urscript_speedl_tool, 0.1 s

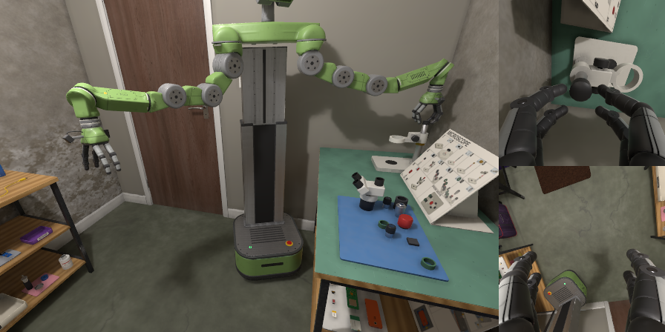R -560 351 781, 4 99 -14, -87 10 49, 126, tips 18 -74 147, 18 74 147, -18 74 147, -18 -74 147. L 915 321 1210, 1 100 6, -99 0 16, 43, tips 19 29 147, 18 -30 146, -18 -29 146, -18 29 146. Base. Camera 1348, -1 42 91, 100 3 0

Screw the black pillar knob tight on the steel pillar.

speedl(in_tool([0.000, 0.000, 0.000, 0.00, 0.00, 0.00]), a=5) # right
rq_move(0) # right
set_thumb([0.000, 0.000, 0.000]) # right
set_index([0.000, 0.000, 0.000]) # right
set_middle([0.000, 0.000, 0.000]) # right
set_ring([0.000, 0.000, 0.000]) # right
speedl(in_tool([0.008, 0.032, 0.000, -0.11, 0.00, -1.77]), a=5) # left
rq_move(168) # left
set_thumb([0.000, 0.000, 0.000]) # left
set_index([0.000, 0.000, 0.000]) # left
set_middle([0.000, 0.000, 0.000]) # left
set_ring([0.000, 0.000, 0.000]) # left
set_base([0.000, 0.000, 0.00])
